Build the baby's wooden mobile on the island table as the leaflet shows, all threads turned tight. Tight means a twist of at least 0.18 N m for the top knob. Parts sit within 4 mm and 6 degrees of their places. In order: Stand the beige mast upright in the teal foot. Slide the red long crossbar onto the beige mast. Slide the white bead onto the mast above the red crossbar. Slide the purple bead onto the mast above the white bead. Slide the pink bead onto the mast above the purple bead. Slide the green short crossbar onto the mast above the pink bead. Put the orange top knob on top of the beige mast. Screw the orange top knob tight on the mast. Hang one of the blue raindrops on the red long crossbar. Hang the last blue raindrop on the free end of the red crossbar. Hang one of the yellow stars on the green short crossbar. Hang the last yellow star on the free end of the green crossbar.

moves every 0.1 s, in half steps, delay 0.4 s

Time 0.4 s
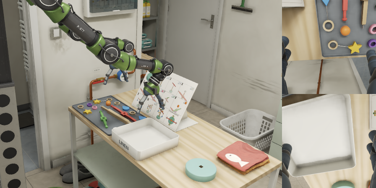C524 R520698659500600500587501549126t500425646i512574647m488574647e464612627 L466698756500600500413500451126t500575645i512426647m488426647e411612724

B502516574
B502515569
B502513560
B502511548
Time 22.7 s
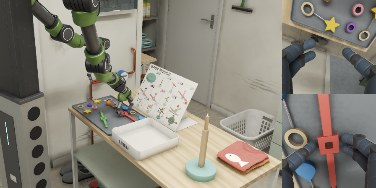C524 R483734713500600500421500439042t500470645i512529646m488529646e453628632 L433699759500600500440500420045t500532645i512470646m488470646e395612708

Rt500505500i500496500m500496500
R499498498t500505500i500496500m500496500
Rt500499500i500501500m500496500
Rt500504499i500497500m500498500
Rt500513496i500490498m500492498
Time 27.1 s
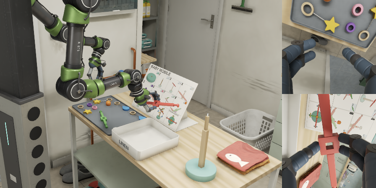C524 R529689655568554550528418550028t500478645i512523647m488523646e431638578 L433698759500600500440500420045t500532645i512470646m488470646e395611708

R545456437532574518500
R545454437532572518500
R543454438533572520500t500520493i500481493
R543452438533572520500
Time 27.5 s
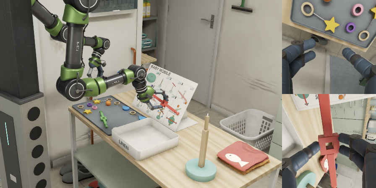C524 R536683645578554530550416521028t500478645i512523647m488523646e431638580 L433698759500600500440500420045t500532645i512470646m488470646e395611708

R542452437534572521500
R542452437533572520500
R541452435533572520500
R540454434532572521500
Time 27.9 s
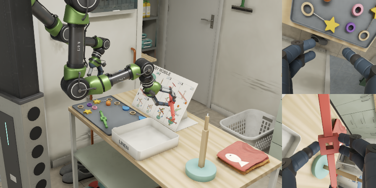C524 R545675633579561504560424475028t500478645i512523646m488523646e436639585 L433698759500600500440500420045t500532645i512470646m488470646e395612708

R540454431532572521500
R540454431532572521500
R539458429530572519500
R537460428530572519500
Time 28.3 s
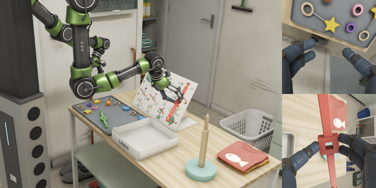C524 R551668623570570487552437442028t500477645i512522646m488523646e442639588 L433698759500600500440500420045t500532645i512470646m488470646e395612708

R538464425530574519500
R539466426530574519500
R539468426529574518500
R537472428529574518500
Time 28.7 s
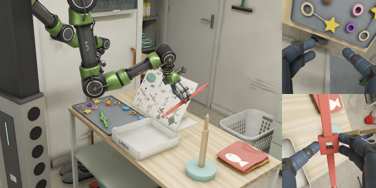C524 R558661611552582475528456414028t500477645i512522646m488523646e453639591 L433698759500600500440500420045t500532645i512470646m488470646e395612708

R539474426529574518500
R540478428529574518500
R543484428528574516500
R543488431528574516500
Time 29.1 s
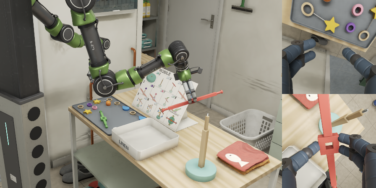C524 R564656598530591472491474404028t500477645i512522646m488523646e466636591 L433698759500600500440500420045t500532645i512470646m488470646e395612708

R542496434527570515500
R540500438523566513500
R532510450517552509500
R523512464512538506500
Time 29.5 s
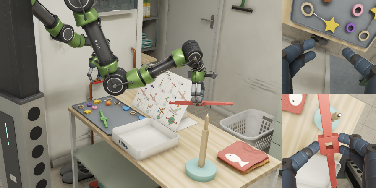C524 R572653585507598482448488416028t500477645i512522646m488523646e481632586 L434698759500600500440500420045t500532645i512470646m488470646e395612708

R511512481507520502500
hold
hold
hold
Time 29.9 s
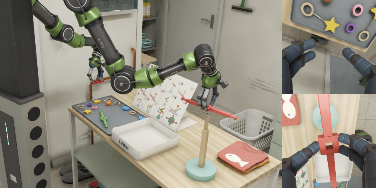C524 R578654577496600493425492435028t500477645i512522646m488523646e487628582 L434698759500600500440500420045t500532645i512470646m488470646e395612708

hold
hold
R494496499
R493496501
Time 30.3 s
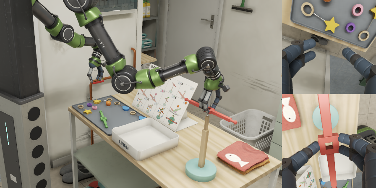C524 R579655575495600495421493439028t500477645i512522646m488523646e488628581 L433698759500600500440500420045t500532645i512470646m488470646e395612708

hold
hold
hold
hold
R497504500501502504500
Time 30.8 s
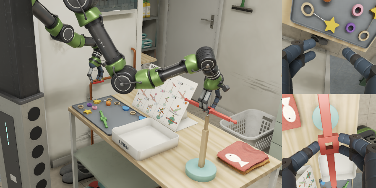C524 R579655575495600495421493439028t500477645i512522646m488523646e488628581 L434698759500600500440500420045t500532645i512470646m488470646e395612708

R496512501502502506500
R496522501502502506500
R496528501
R494532499
R496534498
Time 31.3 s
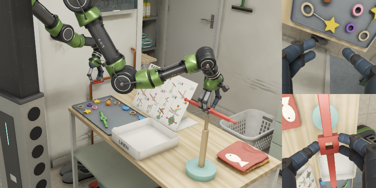C524 R579655575494600495421492440028t500477645i512522646m488523646e488628581 L434698759500600500440500420045t500532645i512470646m488470646e395612708

R497542500
R497552500
R497558500t500520493m500482493
R494560499
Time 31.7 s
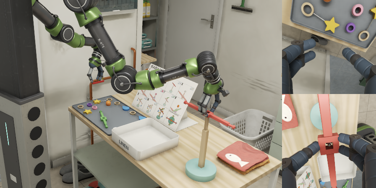C524 R579661575492600496421491440028t500477645i512522646m488523646e487628581 L434698759500600500440500420045t500532645i512470646m488470646e395612708

R497554500
R497546500
R497528500
hold
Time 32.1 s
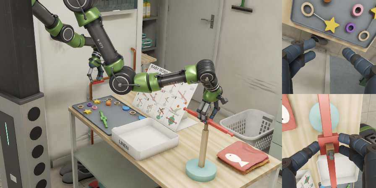C524 R579670575491600496421491440028t500477645i512522646m488522646e486629581 L434698759500600500440500420045t500532645i512470646m488470646e395612708

hold
hold
Rt500516495i500486496m500487496
R497498500t500505499i500495499m500495499
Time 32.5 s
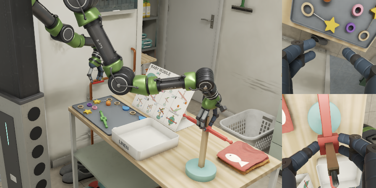C524 R579677575492600496420491440028t500477645i512522646m488522646e484630582 L434698759500600500440500420045t500532645i512470646m488470646e395612708

Rt500499500i500501500m500501500
Rt500498500i500502500m500502500
Rt500497500i500503500m500503500
Rt500496500i500504500m500504500
hold
Ri500503500
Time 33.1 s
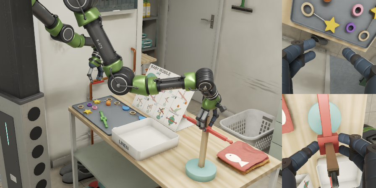C524 R579677575492600496420491440030t500475646i512523646m488523646e484630582 L434698759500600500440500420045t500532645i512470646m488470646e395612708

Rt500499500i500502500
Rt500499500m500501500
R497494500
R497474500
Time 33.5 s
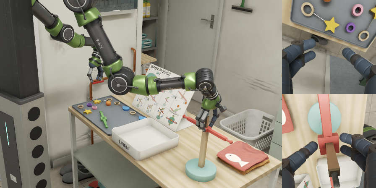C524 R579677575492600496420491440040t500471646i512528647m488528646e484630582 L434698759500600500440500420045t500532645i512470646m488470646e395612708

R492454503500498500500m500501500
R473440524499484498500
R447444549499464498500
R419458576499444498500
R402474589499430498500
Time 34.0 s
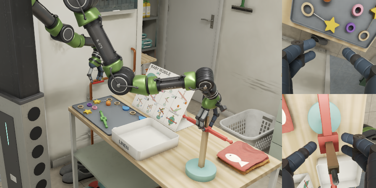C524 R579674576492600496421491440041t500470646i512529647m488529646e484630582 L434698759500600500440500420045t500532645i512470646m488470646e395612708

R393490597498424501500
R391502595498420501500m500499500
R393514594498420501500
R397524593500420500500
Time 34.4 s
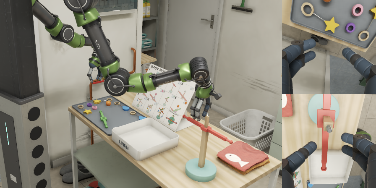C524 R570667584494600493435491424042t500470646i512529647m488529646e480632584 L434698759500600500440500420045t500532645i512470646m488470646e395612708

R399536592498420501500
R400544593500420503500
R403554594500420503500
R403560594500422503500
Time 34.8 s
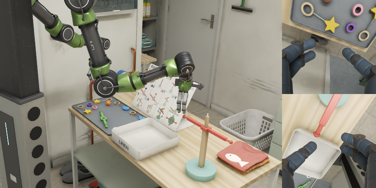C524 R550668602499599489482489402041t500470646i512529647m488528646e465637589 L433698759500600500440500420045t500532645i512470646m488470646e395612708

R405566592498422501500
R403568591500422500500
R402570589500420500500
R401568585500420500500
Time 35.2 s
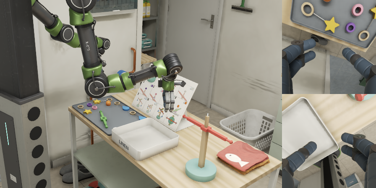C524 R534677618503599489528488405041t500470646i512529647m488528646e454639591 L433698759500600500440500420045t500532645i512470646m488470646e395612708

R402566582502422499500
R402562576503422500500
R403558574503422500500
R405558569501422502500
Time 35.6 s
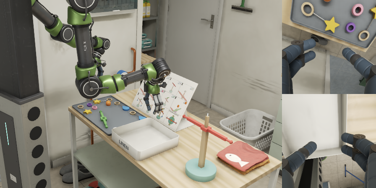C524 R518689634509599490568487428041t500470646i512529647m488528646e446639590 L433698759500600500440500420045t500532645i512470646m488470646e395612708

R405556567502422503500
R408556564502422503500
R413558561502422506500
R418562557499422506500
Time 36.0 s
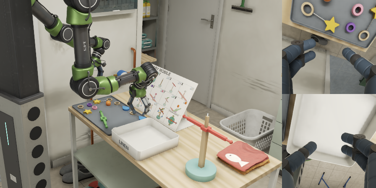C524 R503698645512599495591487461041t500470646i512529647m488528646e444639589 L433698759500600500440500420045t500532645i512470646m488470646e395612708

R424568552497422510500
R430572547496422511500
R442574533496426511500
R452574520496434511500
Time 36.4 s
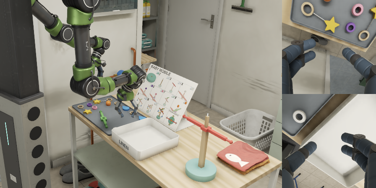C524 R488708657511599501599489506041t500470646i512529647m488528646e444639590 L433698759500600500440500420045t500532645i512470646m488470646e395612708

R467562506497448510500
R478546497496462508500
R489524496498478504500
R495510497
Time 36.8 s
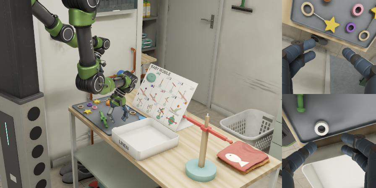C524 R476721664505600502587495550041t500470646i512529647m488528646e449639598 L433698759500600500440500420045t500532645i512470646m488470646e395612708

hold
hold
hold
hold
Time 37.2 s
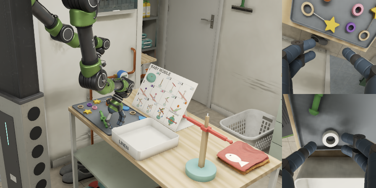C524 R472729664500600500574500567041t500470646i512529647m488528646e451638605 L433698759500600500440500420045t500532645i512470646m488470646e395612708

hold
R502500496
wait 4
R498510501
R498520504500498500500
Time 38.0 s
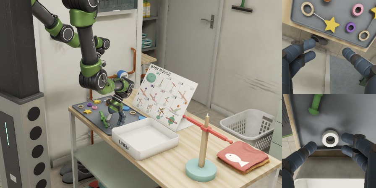C524 R473729664500600500574500568041t500470646i512529647m488528646e451637605 L433698759500600500440500420045t500532645i512470646m488470646e395612708

R498526504
R498524501
R500516500
hold
hold
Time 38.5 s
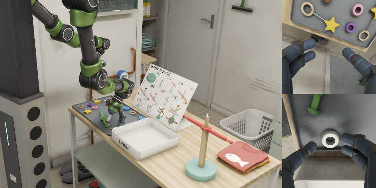C524 R473730665500600500574500568041t500470646i512529647m488528646e452637606 L433698759500600500440500420045t500532645i512470646m488470646e395612708

Rt500504500i500496500m500496500
Rt500512500i500488500m500489500
Rt500512500i500488500m500489500
Rt500502500i500498500m500499500
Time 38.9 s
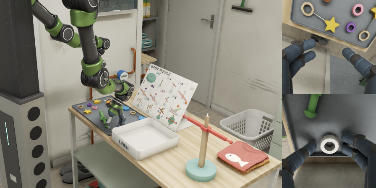C524 R473734665500600500573500568041t500470646i512529647m488528646e453637608 L433698759500600500440500420045t500532645i512470646m488470646e395612708

Rt500503498i500499499m500498499
Rt500507497i500496498m500495498
Rt500508497i500495498m500494498
Rt500508498i500493498m500492498
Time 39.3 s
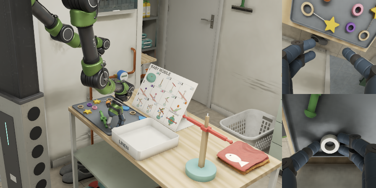C524 R473734665500600500573500568027t500478646i512521647m488522647e453637608 L433698759500600500440500420045t500532645i512470646m488470646e395612708

hold
hold
R499478498m500493498
R502456499502498499500
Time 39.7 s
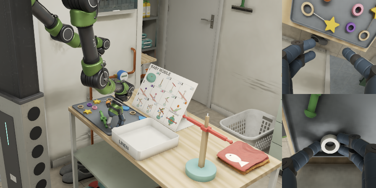C524 R473734665500600500573500568026t500478645i512521646m488522646e453637608 L433698759500600500440500420045t500532645i512470646m488470646e395612708

R513428495513492490500
R531414488524484482500
R557404466530476474500
R579402446532470470500
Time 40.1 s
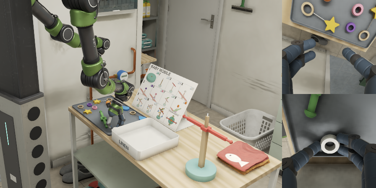C524 R473733665500600500573500568025t500478645i512521646m488521646e453637608 L433698759500600500440500420045t500532645i512470646m488470646e395612708

R598410424526466472500
R609422412517466474500
R614434406508466478500
R616440402501468482500
